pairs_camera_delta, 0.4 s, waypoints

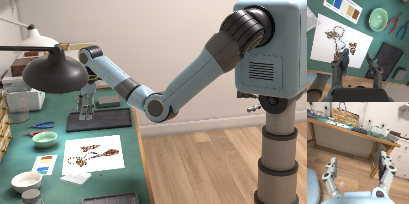R 408 0 1993, -97 19 -13, -22 -59 78, 104. L -261 41 1602, -20 87 45, -46 -49 74, 50. Camera 1497, -6 -93 -35

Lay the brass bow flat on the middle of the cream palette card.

R: position x=+3 y=+36 z=+14 | L: position x=+2 y=+37 z=+14
